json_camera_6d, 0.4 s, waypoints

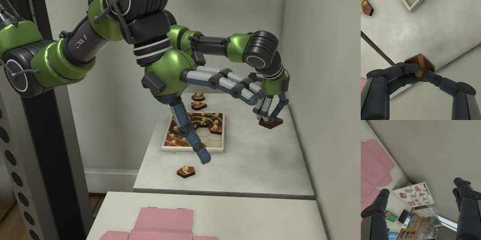R 66 10 552, 71 67 -20, 40 -62 -67, 126, tips 0 -75 146, 12 74 147, -12 74 147. L 265 -1 1098, 2 89 45, 77 -30 56, 5, tips 0 11 129, 12 -12 131, -12 -11 130. Base. Camera 687, -4 -88 -47
{"right": {"position": [0.066, 0.010, 0.552], "rotation": [0.574, -0.400, 0.714, 0.401, -0.623, -0.671], "gripper": 0.126, "thumb": [0.000, -0.075, 0.146], "index": [0.012, 0.074, 0.147], "middle": [-0.012, 0.074, 0.147]}, "left": {"position": [0.265, -0.001, 1.098], "rotation": [-0.635, -0.336, 0.695, 0.772, -0.301, 0.560], "gripper": 0.005, "thumb": [0.000, 0.011, 0.129], "index": [0.012, -0.012, 0.131], "middle": [-0.012, -0.011, 0.130]}, "base": [0.000, 0.000, 0.000]}

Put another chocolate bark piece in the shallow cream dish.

{"right": {"position": [0.065, 0.009, 0.552], "rotation": [0.575, -0.399, 0.714, 0.401, -0.623, -0.671], "gripper": 0.126, "thumb": [0.000, -0.075, 0.146], "index": [0.012, 0.074, 0.147], "middle": [-0.012, 0.074, 0.147]}, "left": {"position": [0.169, -0.017, 1.176], "rotation": [-0.915, -0.154, 0.374, 0.403, -0.418, 0.814], "gripper": 0.000, "thumb": [0.000, 0.007, 0.126], "index": [0.012, -0.007, 0.128], "middle": [-0.012, -0.008, 0.128]}, "base": [0.000, 0.000, 0.000]}
